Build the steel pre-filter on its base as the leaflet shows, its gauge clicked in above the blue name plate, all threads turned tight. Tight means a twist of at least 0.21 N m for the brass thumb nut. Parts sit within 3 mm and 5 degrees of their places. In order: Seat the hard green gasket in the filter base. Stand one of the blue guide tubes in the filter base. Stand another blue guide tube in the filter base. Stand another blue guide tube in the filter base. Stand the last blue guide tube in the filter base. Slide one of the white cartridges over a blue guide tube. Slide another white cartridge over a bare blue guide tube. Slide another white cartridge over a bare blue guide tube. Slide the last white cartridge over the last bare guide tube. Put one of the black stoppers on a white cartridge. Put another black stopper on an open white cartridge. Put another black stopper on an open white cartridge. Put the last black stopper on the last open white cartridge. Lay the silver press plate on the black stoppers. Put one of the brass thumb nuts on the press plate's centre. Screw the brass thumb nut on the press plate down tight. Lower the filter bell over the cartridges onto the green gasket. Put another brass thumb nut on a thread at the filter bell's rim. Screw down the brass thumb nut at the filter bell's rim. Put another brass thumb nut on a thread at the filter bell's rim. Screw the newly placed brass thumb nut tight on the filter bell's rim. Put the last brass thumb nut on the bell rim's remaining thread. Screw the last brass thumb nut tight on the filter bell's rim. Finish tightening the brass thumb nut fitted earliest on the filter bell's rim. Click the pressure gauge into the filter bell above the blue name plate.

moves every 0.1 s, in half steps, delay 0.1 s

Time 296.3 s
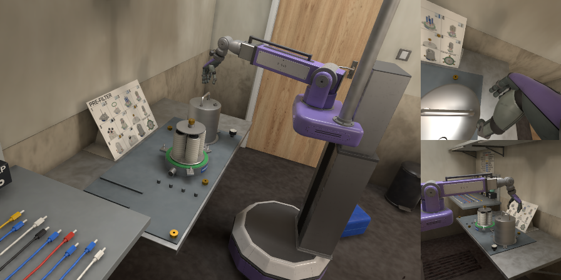C529 R512633652516595473432531566059t515511622i521587623m504584623r487584620l472585605e548579637

R481500438495444480500i500495500r500497500l500497501
R482502440497446479500t500498500l500497501
R482506440498448481500t500499500
R484512444500452485500t500500499i500498500m500499500
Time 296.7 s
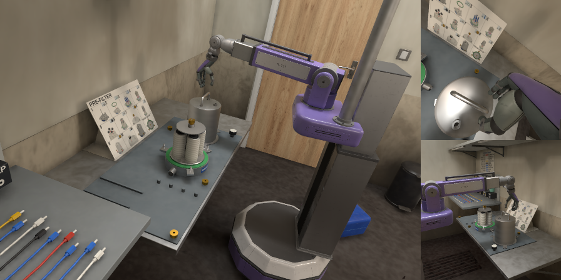C529 R509633640538590481417543536049t515515622i521580623m504579623r487580620l472582606e537578633

R489524461500466489500t501509499i500494500m500497500
R495530480499482494500t500501500i501500500m499500500
R499522494499494498500t500504500i500498500m500499500
R502508499t499497500i500503500m500502500
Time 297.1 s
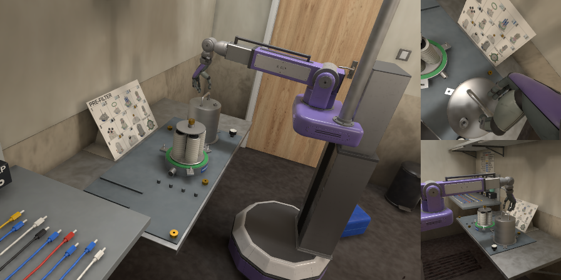C529 R507638632550586492415550515043t516519621i521576623m504577623r487580620l472581607e530581627

hold
hold
hold
R503498501
R505496502
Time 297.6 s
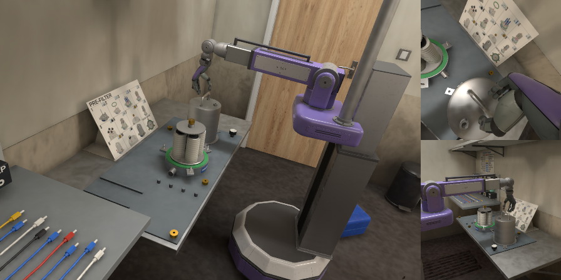C529 R507639632550586492415550514048t515516621i521579623m504579623r487580620l472581607e530582627

R506494504
hold
hold
hold
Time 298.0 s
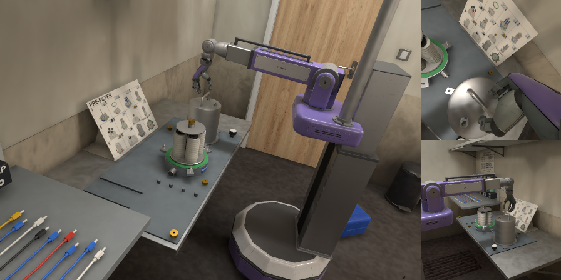C529 R507638632549587492415550515048t515516621i521579623m504579623r487580620l472581607e530582627

R511516500
R519532498500502500500
R523538496
R521530497
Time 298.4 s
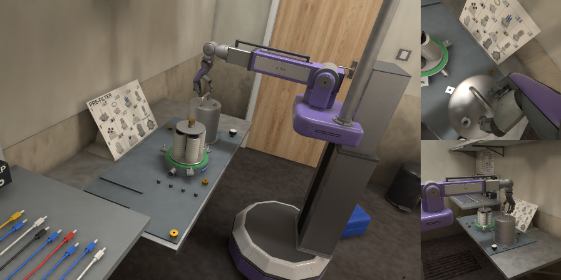C529 R509642632550586491415550515048t515516621i521579623m504579623r487580620l472581607e532584627

R514518498
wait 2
Rt500501500i500498500m500498500r500498500l500498500
Rt500504500i500495500m500495500r500494500l500495501
Rl500497501
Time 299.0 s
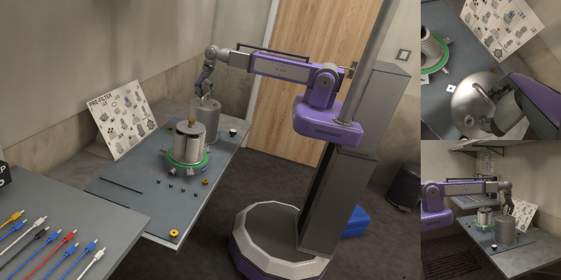C529 R512646632549586491415550515047t515516621i521579623m504579623r488579620l472581607e535588626

Ri500495500m500495500r500494500l500498500
Ri500494500m500495500r500494500l500496501
Rt500503500i500495500m500495500r500494500l500495501
Ri500494500m500495500r500494500l500493500
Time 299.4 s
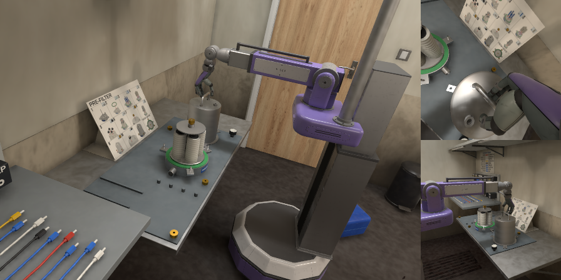C529 R511646632549586491415550515037t515520622i521572623m504573623r488572620l472576607e535588626

Rt500504500i500494500m500495500r500494500
Rt500504501i500494500m500495500r500494500l500496500
Rt500504500i500494499m500495500r500494500l500495500
Rt500504500i500499500m500495500r500494500l500494500
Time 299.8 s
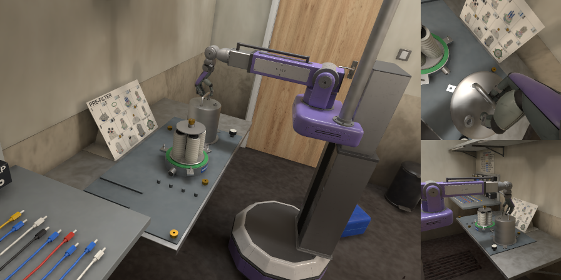C529 R511646632549586491415550515027t515524622i521566623m504566623r488564620l472569608e535588626

Rt500505500m500495500r500494500l500495500
Rt500505500m500495500r500498499l501496500
Rt500505500i500499500m500495500r500499499l501496500
Rt500505500m500500499l500496500
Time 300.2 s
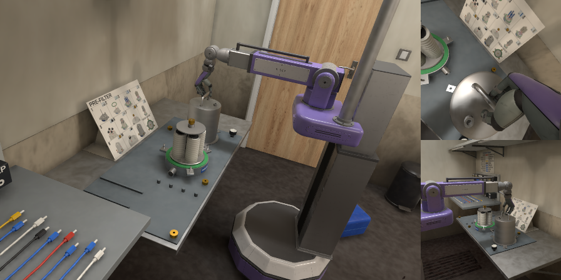C529 R511646632549586491415550515019t515529622i521565623m504561623r487560620l472563608e534588626

Rt500505500m500501499l500496500
Rt500505500l500496500
Rt500505500l500495499
Rt500505500l500496499
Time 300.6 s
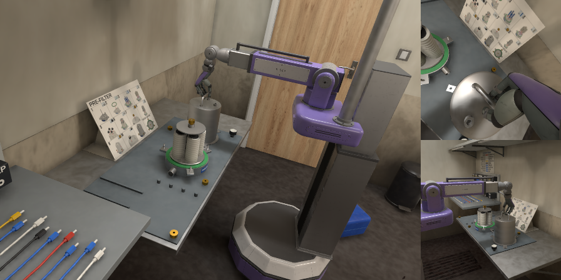C529 R511646632549586491415550515013t515535622i521565623m504561623r487560620l472558608e535588626

Rt500504500
Rt500504500
Rt500504500l500501501
Rt500500499i500497500l500505501
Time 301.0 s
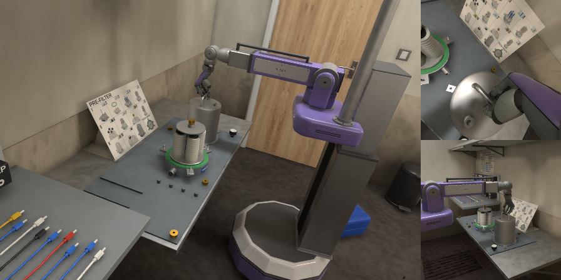C529 R511646632549586491415550515008t515540622i521565623m504562623r487560620l472554607e535588626

Rt501513494i500489498m500496499r501497499
Rt504526485i499482495m500492497r501495498
Rt505534478i499477493m500489495r501493498
hold
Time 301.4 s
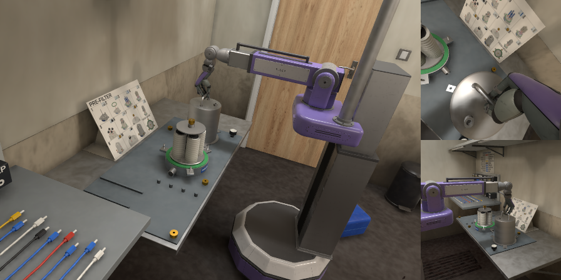C529 R512646632550586491415550515002t516544621i521562623m504559622r488559619l472559608e535588626

Rl500499500
hold
Ri498479493r500494498
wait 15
Rt504532480r501493497
hold
hold
hold
hold
hold
hold
R502490499
R502488499
R503486501
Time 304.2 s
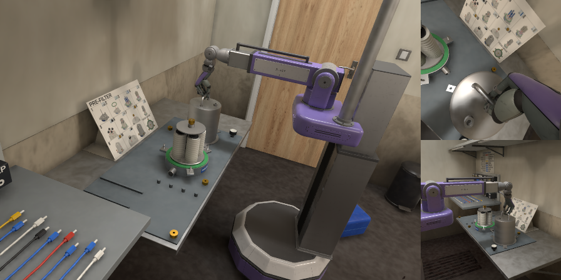C529 R512646632550586491415550515001t516544621i522561623m504558622r487558619l472558608e535588626

R503478501
R500470500
R498460496
R497444493
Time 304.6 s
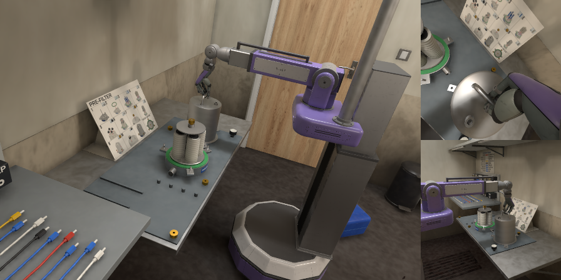C529 R512644631550586491415550515001t516544621i522561623m504559622r487559619l472558608e535587626

R497436488t503531480i498478492r501493497
R500430485
R499424478500498500500
R498410470500496500500
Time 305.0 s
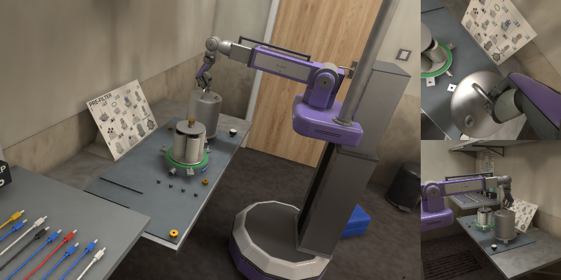C529 R511633629550586491415550515001t516544621i523561623m504559622r488559619l472558608e535579624

R495400460500496500500
R494398452500496500500
R492394444
R491390436498496501500
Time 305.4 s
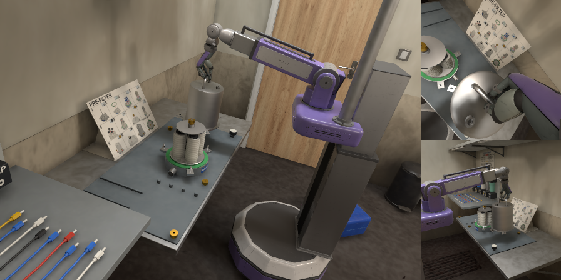C529 R510615621550586493415550513001t516544621i524562623m504559622r488559619l472558608e534565618

R489392431
R486396425
R484404420500498500500
R483408413i496477491m501491496
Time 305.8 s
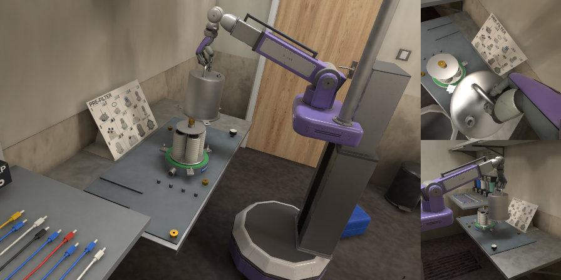C529 R508596606550587494414550512001t516544621i524561623m504559622r488559619l472558608e532548607

R480418406
R480426402498502501500
R478438398i493477491l501499500
R481448399498504501500
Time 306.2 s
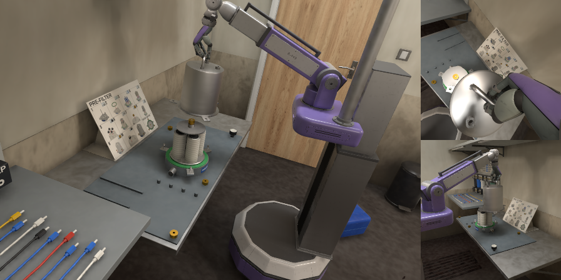C529 R504582587550587494414550512001t517543621i527560622m504559622r488560619l472558608e527536592

R481460403
R484468411500504500500
R485478419498504501500
R488484424498504501500t503531481i494476490l501498500
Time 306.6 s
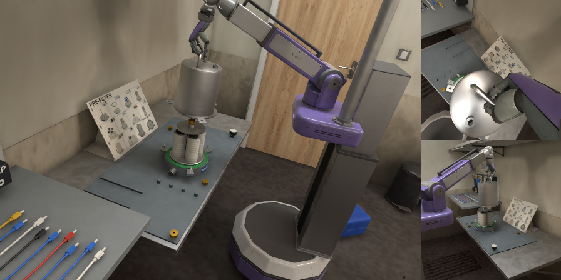C529 R500576568550586493415550514001t517544621i526560622m504559622r488560619l473558608e523530575

R491492441
R491498456
R494498472499502503500t504530482i500479493l499500500
R496496477
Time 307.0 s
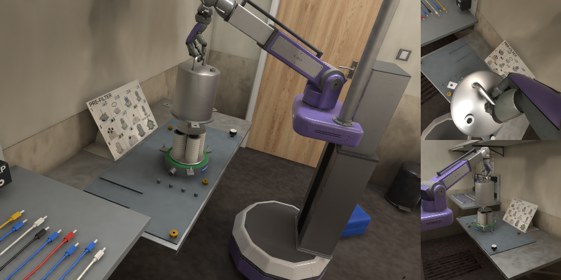C529 R498577556550586492415551514001t515545621i518562622m504559622r487559619l474556607e521530565

R501494487501502502500
R502494495t503528482i500474491l500501500
R500492500
Ri501477492
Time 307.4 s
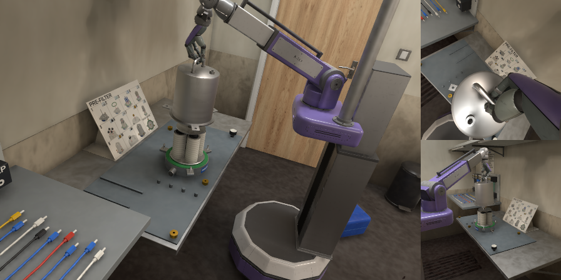C529 R498578553549586491415550515001t515545621i516563622m504559622r487559619l472557608e520531562

Ri504478493m501490495
hold
hold
hold
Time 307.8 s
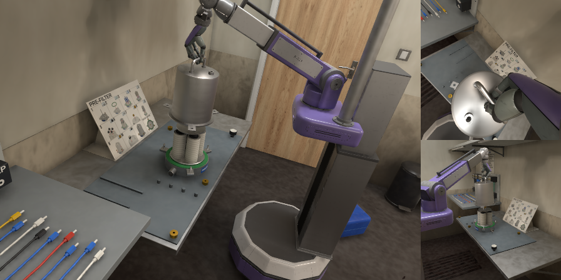C529 R497578553549586491415550515001t516545621i517563622m504559622r488558619l472557608e520531561

Rt501528483i503477493l500499500
R503488503
Rt501527483i502475492
hold
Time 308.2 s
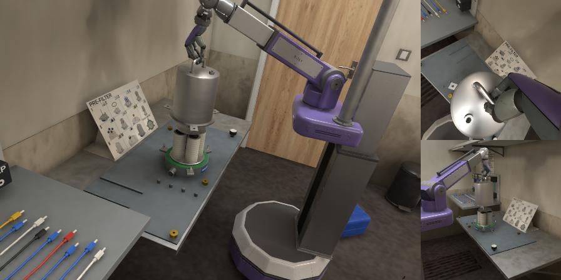C529 R498578553549586491415550516001t516544621i519562623m505559622r488559619l472557607e520531561

Rt502529482i502478493m500491496l500501500
hold
hold
R502492504501498502500
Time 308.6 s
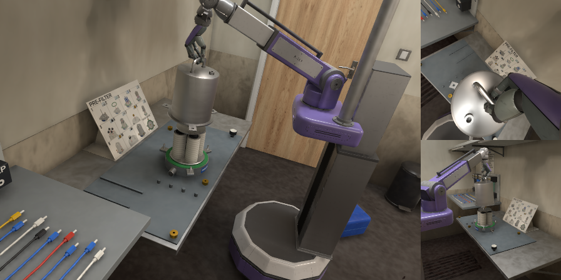C529 R498578553549586491415550516001t516544621i520562623m504558622r488558619l472557608e520531562

R502494505
R502500505501498502500
R502506504
R502514504500496500500t500529482i499478492
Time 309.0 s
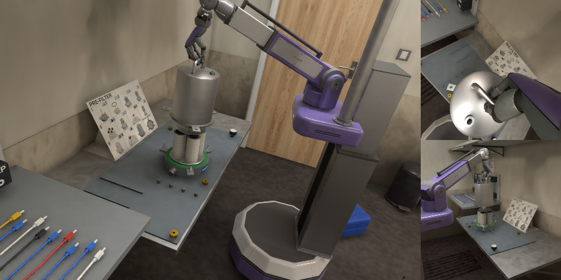C529 R498580554549587492415550515001t516544621i521561623m504559622r488559619l472557608e521532562

R502522505500494500500
R501530506
R502540504501498502500
R502548504501498502500
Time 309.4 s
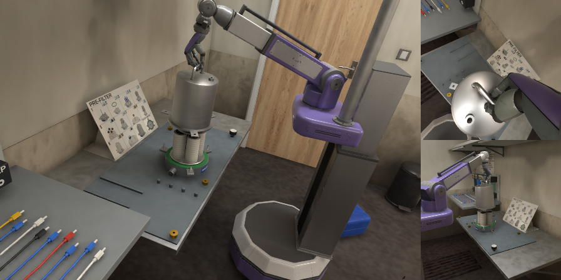C529 R498587554550586493415550512001t516545621i518562622m504559622r488559619l472557608e521537562

R502552504t505532478r501495498
R502558504499498503500
R502560504
R502560504
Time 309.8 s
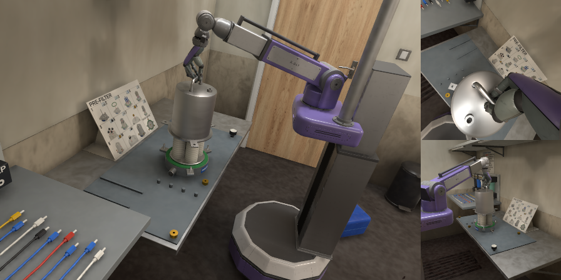C529 R498600554550586494414550511000t517546620i518563623m504559622r488559619l472557608e521548563

R501556502
R501552502
R501546502
R501538502
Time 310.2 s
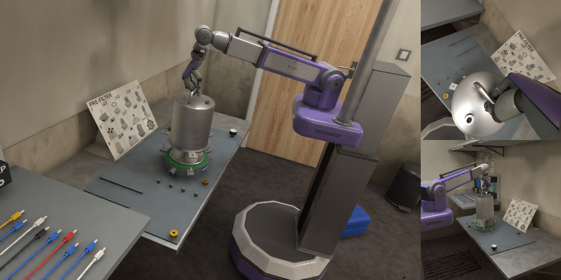C529 R498614554550586493414550511000t517546620i518563623m504559622r488559619l472557608e522560563

R501530502
R501520502
R501512502
R501504502
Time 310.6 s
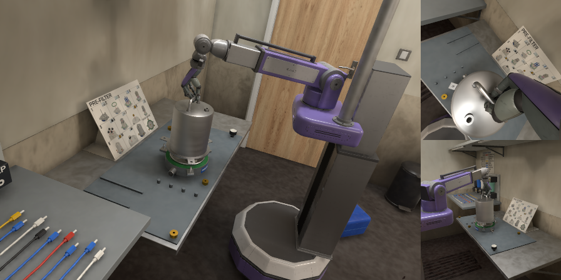C529 R498621554550587493414550511000t517546620i518563623m504559622r488559619l472557608e522567563

R501500502
hold
hold
hold
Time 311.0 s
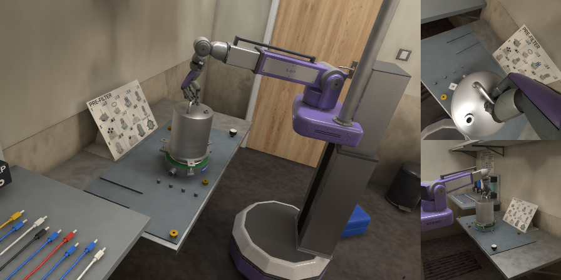C529 R498624554550587493414550511000t517546620i518563623m504559622r488559619l472557608e522569563

hold
hold
R501490502
R501492502
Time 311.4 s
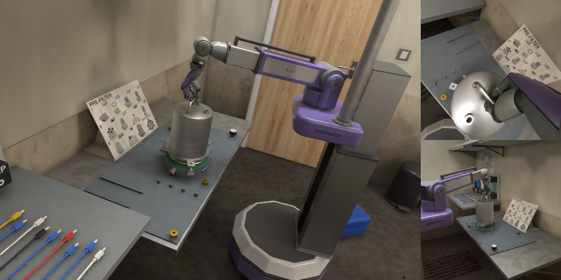C529 R498623554549587493414550511000t517546620i518563623m504559622r488559619l472557608e523569563

hold
R501492502
hold
R501492502
